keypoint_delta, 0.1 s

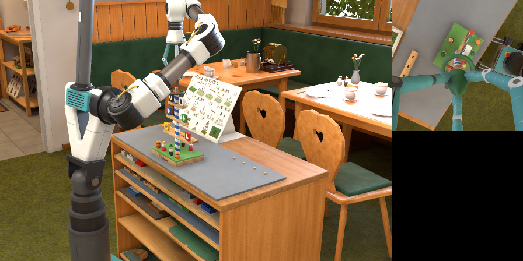R -86 484 2147, 1 100 0, -82 0 -57, 23, tips 0 -18 199, 16 9 199, -15 8 199. Base. Camera 1628, 0 32 95, 100 0 0

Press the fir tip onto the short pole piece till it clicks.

R497503502487501492511501508t500508498i487492496m512494496 B500500500
